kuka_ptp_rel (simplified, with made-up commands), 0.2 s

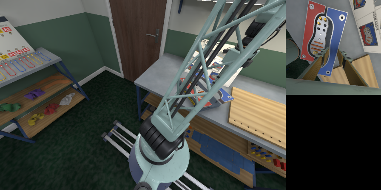R joints 107 18 124 -1 38 -73, -138 -550 126, -2 -1 -100, -54 -84 2, 38. Torso joints 21. Base. Camera 23 147 595, 36 -52 -77, -83 -56 0

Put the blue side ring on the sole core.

PTP_REL {A1 -2.24, A2 -0.43, A3 1.70, A4 -0.25, A5 -1.48, A6 4.84}
GRIP(28.9)
